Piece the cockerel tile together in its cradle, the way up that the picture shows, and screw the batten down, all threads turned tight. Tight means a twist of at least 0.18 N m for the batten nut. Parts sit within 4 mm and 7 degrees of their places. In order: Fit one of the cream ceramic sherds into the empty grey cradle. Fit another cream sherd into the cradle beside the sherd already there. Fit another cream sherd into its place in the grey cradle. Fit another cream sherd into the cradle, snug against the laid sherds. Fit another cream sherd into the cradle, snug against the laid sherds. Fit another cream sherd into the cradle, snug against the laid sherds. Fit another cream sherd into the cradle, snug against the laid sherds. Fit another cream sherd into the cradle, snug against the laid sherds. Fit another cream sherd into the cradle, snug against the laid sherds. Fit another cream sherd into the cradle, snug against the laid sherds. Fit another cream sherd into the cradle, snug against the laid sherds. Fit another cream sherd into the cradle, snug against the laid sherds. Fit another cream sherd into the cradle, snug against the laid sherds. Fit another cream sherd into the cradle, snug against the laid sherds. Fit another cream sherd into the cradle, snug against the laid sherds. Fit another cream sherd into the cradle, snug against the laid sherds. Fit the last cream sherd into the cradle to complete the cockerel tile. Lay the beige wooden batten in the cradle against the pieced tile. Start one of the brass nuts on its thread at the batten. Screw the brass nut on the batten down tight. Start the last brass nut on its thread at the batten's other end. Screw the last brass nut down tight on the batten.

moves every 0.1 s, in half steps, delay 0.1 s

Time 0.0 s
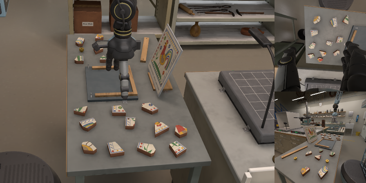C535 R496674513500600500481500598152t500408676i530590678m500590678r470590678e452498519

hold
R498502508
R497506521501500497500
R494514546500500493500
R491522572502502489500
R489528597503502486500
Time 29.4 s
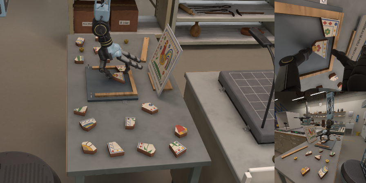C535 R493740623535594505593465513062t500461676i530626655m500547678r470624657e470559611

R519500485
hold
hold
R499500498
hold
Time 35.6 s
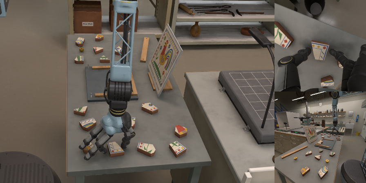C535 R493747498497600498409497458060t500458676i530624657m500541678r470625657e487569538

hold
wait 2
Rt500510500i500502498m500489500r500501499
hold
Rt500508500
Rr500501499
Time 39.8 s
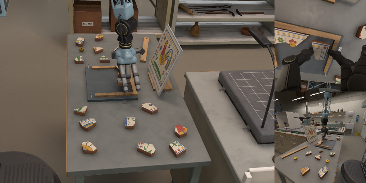C535 R501736606501600497531497405041t500467677i530626655m500532679r470626655e465556619

hold
hold
hold
hold
R500506504
R501514509
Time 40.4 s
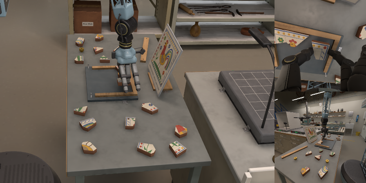C535 R501736606501600497531497405041t500467677i530626655m500532679r470626655e465557619

R501524509
R500530504
R500526500
R500518500
hold
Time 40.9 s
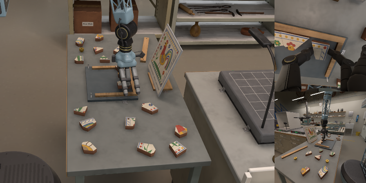C535 R501742608501600497531496405041t500467677i530626655m500532679r470626655e466563620

R500500500
hold
hold
Rt500500499m500507500
R500500500500498500500m500511500
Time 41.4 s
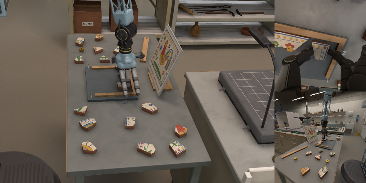C535 R502743608501600497531497405041t500467677i530626655m500532679r470626655e466564620

Rt500499498m500511500
Rm500506500
Rt500499500m500499500
Rt500500501
hold
Rm500499499
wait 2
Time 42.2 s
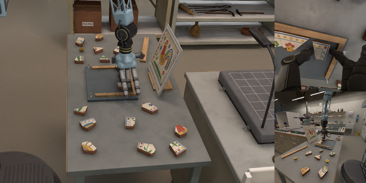C535 R502743608501600497531497405050t500467676i530626655m500540678r470626655e466564619

R498498501494500499500
R498496501488500496500
R496494505481500493500
R496494505477500493500e412536607
R499494506473500491500e402544606
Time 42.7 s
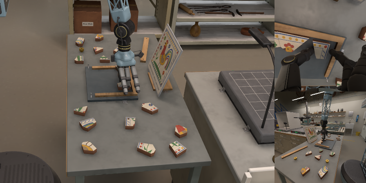C535 R501742608505599485531484406050t500467676i530626655m500540678r470626655e453568636

R497492507472500490500e397552599
R495492508472500490500e394558590
R497494507475500490500e403560574
R498498504480500494500
R500494504486500497500
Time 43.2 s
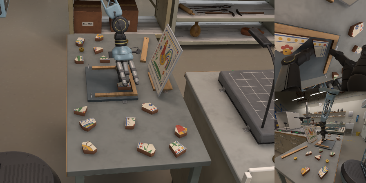C535 R501740609512592463529461412050t500467676i530626655m500540678r470626655e429581657

R497500499493500497500
hold
hold
hold
hold
hold
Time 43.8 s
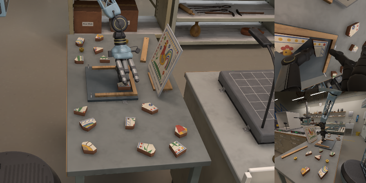C535 R501740609513591461528458414050t500467676i530626655m500540678r470626655e425584659

hold
R505500490
R508500478
R511500469
R513500468t500501500
R510500475
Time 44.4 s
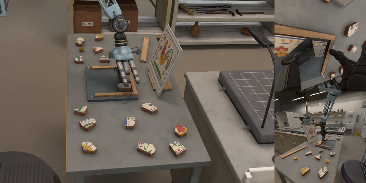C535 R502740605513591461528458414050t500467676i530626655m500540678r470626655e430583656

R506500484
R502500492t500501500
R501500497
Rt500501500
hold
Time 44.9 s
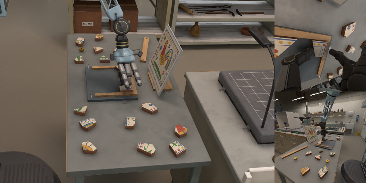C535 R504740602513591461528458413049t500467676i530626655m500540678r470626655e432583655

hold
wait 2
R498488504t500490500i500498502m500498500r500498502
R494476513501498502500t500484500m500502500
R479466535509486503500t500484500m500506500
R465464556517472508500t500487500m500509500
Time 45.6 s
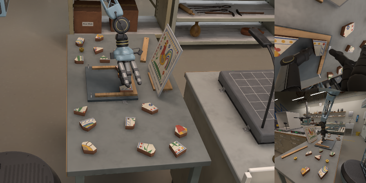C535 R503736604513592462530460414059t500458676i530625657m500541678r470625657e432576655

R453470578522460512500t500489500m500511500
R443478593523450514500t500492500m500509500
R440486603516444511500
R438494607510442508500
R434500609504442507500
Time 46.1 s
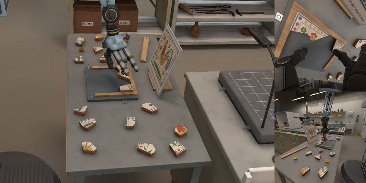C535 R488730628516597484569478431085t500445676i530625657m500553678r470624657e438553647

R435500606504444507500
R437500605504444507500
R440500603503444505500
R438500604502444506500
R438500607502444506500
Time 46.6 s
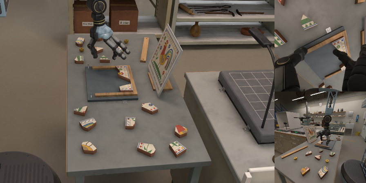C535 R471731658516599495596483477085t500445676i530624657m500554678r470624657e427551654

R439498605502444506500
R438500604502444506500
R439500605500444504500
R439500605500444504500
R438500607499444506500
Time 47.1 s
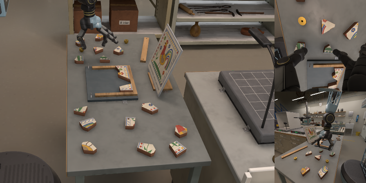C535 R454731687511599503595488530085t500445676i530624657m500554678r470624657e416553660

R438500604499444506500
R440506603499444506500
R445514599498448504500
R452524588496454505500
R458530572496462505500
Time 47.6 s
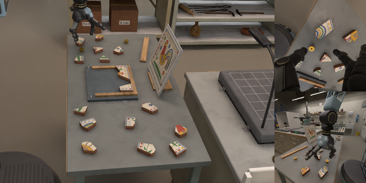C535 R438733715505600504567494574085t500445676i530624657m500554678r470624657e409563665

R472528549499474503500
R484518527501486502500
R493508512501494502500
hold
hold
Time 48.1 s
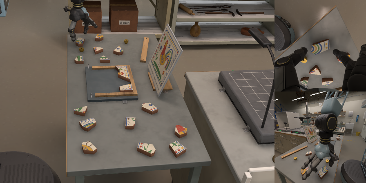C535 R432738725502600502553497585085t500445676i530624657m500554678r470624657e408571667

hold
hold
hold
hold
R499508503
R498518504500502500500
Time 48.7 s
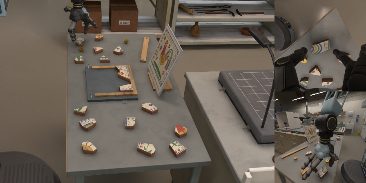C535 R432738725502600503553497584085t500445676i530624657m500554678r470624657e408571667

R498528504
R499534503502502499500
R500532500
R500522500
R500510500500500500500
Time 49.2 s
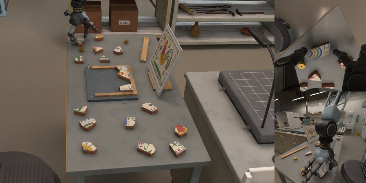C535 R432746726502600503555496584085t500445676i530624657m500554678r470624657e408579667

hold
hold
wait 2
Rt500511500i500502498m500489500r500502498
hold
Rt500509500
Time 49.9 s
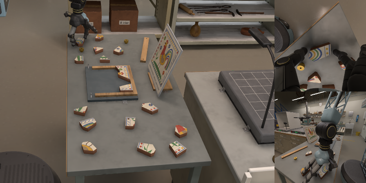C535 R432747726502600503555496584076t500449676i530625656m500549678r470625657e408579667

hold
Rt500504499m500495500
Rt500506499m500493500
Rt500507499m500491500
Rt500508499m500490500
Rt500509499m500488499
Rm500487498
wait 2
R500486500
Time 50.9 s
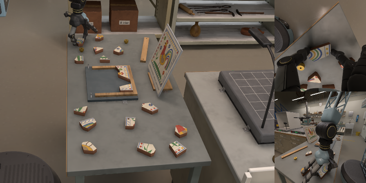C535 R432747726502600503555496584066t500455676i530626655m500544679r470626655e408579667

R502470496
R512450478500506500500
R525438453500512500500
R540438429500518500500
R551450405498524501500
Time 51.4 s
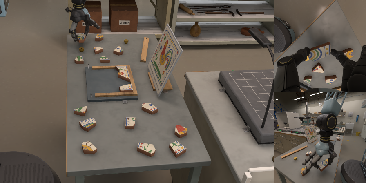C535 R437734717503600503561496579066t500455676i530626655m500544679r470626655e411563664

R560470393498528501500
R560488390498528501500
R561498387498528501500
R562498389498530501500
R562500389498530501500
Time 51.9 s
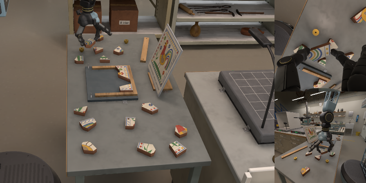C535 R453730687503600502580496559066t500455676i530626655m500544679r470626655e427552654

R562500389500528500500
R562498389500528500500
R562498389498528501500
R562500389498528501500
R562500389498530501500
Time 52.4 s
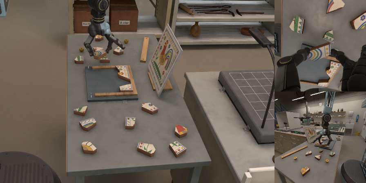C535 R470730657503600501593497536066t500455676i530626655m500544679r470626655e446549638

R562498389500530500500
R562498389499528498500
R562500389499528498500
R560506393500528500500
R553514404500524500500
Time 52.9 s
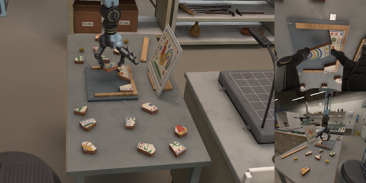C535 R487731627504600500600496509066t500455676i530626655m500544679r470626655e464548617

R545520419500520500500
R531520445500514500500
R517514468500508500500
R506506487
hold
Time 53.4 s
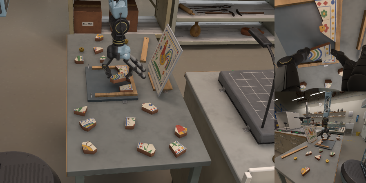C535 R495735613503600500600497497066t500455676i530626655m500544679r470626655e472552606

hold
R500500500
hold
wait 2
R496506498
R493516497
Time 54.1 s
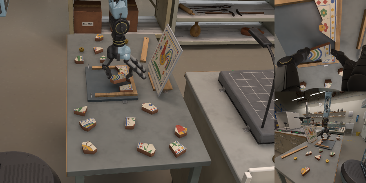C535 R495736613504600500600496497066t500455676i530626655m500544679r470626655e472553606

R494526499
R497530499500502500500
R500526500
R500518500
R499510498
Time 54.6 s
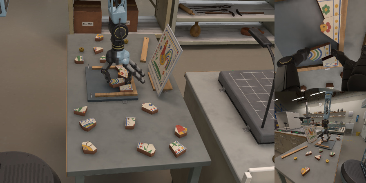C535 R494743613503600500600497496066t500455676i530626655m500544679r470626655e473560606

R500502500
hold
hold
Rt500501500m500512500
Rm500516500
Rt500502500m500516500
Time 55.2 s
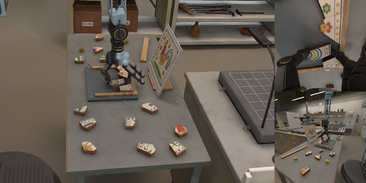C535 R493743613504600500600496496070t500455676i530626655m500548679r470626655e473560607

Rm500508500
Rm500499500
Rm500495500
Rt500499500m500495500
Rt500499500
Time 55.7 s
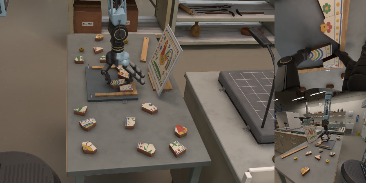C535 R494743613504600500600496496076t500456676i530626655m500555679r470626655e473560606

Rm500498500
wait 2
R497496499500500493500m500500499
R496492500499500484500
R493488500499500472500
R490484499499500465500
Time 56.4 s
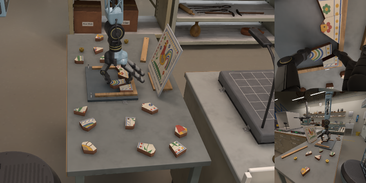C535 R493742613515599500599485496075t500456676i530626655m500554678r470626655e469558612

R488486496498500471500
R488492493498500478500
R492498495
hold
hold
